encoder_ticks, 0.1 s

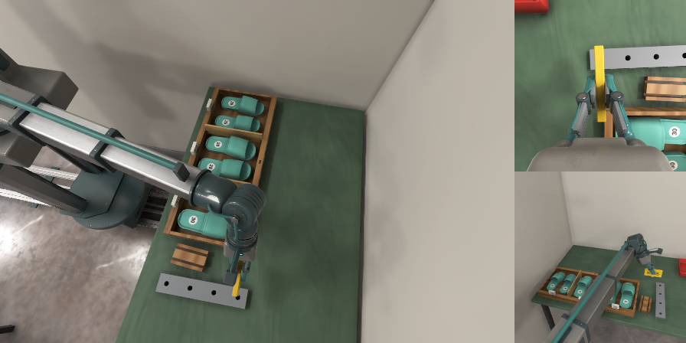R joints 13 93 205 207 -30 -85 77, 900 -316 125, 1 -52 -86, -100 -1 0, 11. Torso joints 588. Base. Camera 952 -342 810, -8 41 -91, 98 18 0
2198,3103,205,207,1705,1078,2920,11,588,0,0,2048

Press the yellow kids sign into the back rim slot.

2143,3108,198,200,1700,1044,2971,0,588,0,0,2048
